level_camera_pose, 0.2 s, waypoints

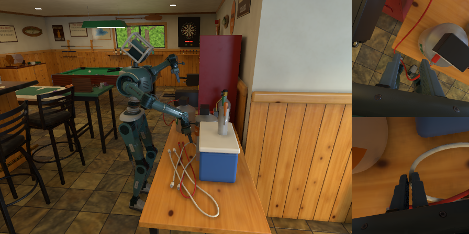R 106 745 1443, 29 96 0, -4 1 -100, 7. L 19 384 1928, 24 97 4, 13 0 -99, 33. Base. Camera 1605, 0 36 93, 100 1 0
R526686611529596500496501400007 L505596732524597504513500401033 B500500500

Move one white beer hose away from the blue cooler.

R523666616529596500496501400000 L505596732524597503513500401033
